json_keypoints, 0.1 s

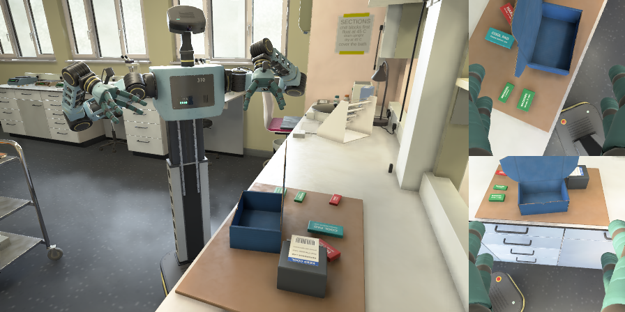R 371 -290 403, 55 65 -53, 76 -65 0, 112, tips 19 -66 131, 19 66 131, -19 66 131, -19 -66 131. L 472 160 402, 50 -21 -84, -38 -93 0, 112, tips 19 66 131, 19 -66 131, -19 -66 131, -19 66 131. Base. Camera 1382 -345 608, -86 36 -36, 40 92 -1
{"right": {"points": [305.1, -367.4, 467.0, 320.3, -247.1, 403.3, 420.8, -332.2, 402.8], "thumb": [18.6, -65.9, 131.1], "index": [18.6, 65.8, 131.2], "middle": [-18.6, 66.0, 131.1], "ring": [-18.6, -65.9, 131.1]}, "left": {"points": [411.4, 185.0, 503.0, 447.0, 99.4, 402.3, 496.5, 221.4, 402.2], "thumb": [18.6, 66.0, 131.1], "index": [18.6, -66.1, 131.0], "middle": [-18.6, -66.1, 131.1], "ring": [-18.6, 66.0, 131.1]}, "base": [0.0, 0.0, 0.000]}

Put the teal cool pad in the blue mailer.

{"right": {"points": [304.6, -368.3, 466.8, 319.8, -248.1, 403.3, 420.4, -333.1, 402.9], "thumb": [18.6, -65.8, 131.2], "index": [18.6, 65.7, 131.2], "middle": [-18.6, 65.7, 131.2], "ring": [-18.6, -65.7, 131.2]}, "left": {"points": [411.0, 184.0, 503.4, 446.5, 98.5, 402.7, 496.1, 220.5, 402.6], "thumb": [18.6, 66.1, 131.0], "index": [18.6, -66.2, 131.0], "middle": [-18.6, -66.2, 131.0], "ring": [-18.6, 66.2, 131.0]}, "base": [45.6, -37.3, 0.013]}
